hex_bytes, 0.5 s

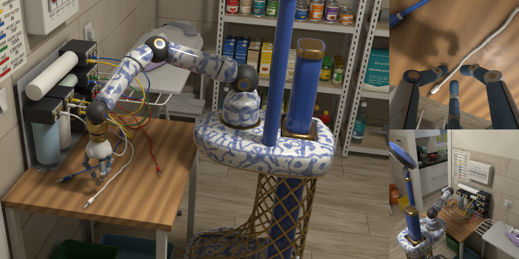R -288 1020 1498, -1 100 1, 99 1 -16, 25, tips 0 -21 146, 18 10 146, -18 10 146. Base. Camera 1075, 2 48 88, 100 -4 0

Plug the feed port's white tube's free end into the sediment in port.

51B6F96F78138048DCD38800800800800800800800800800800800800
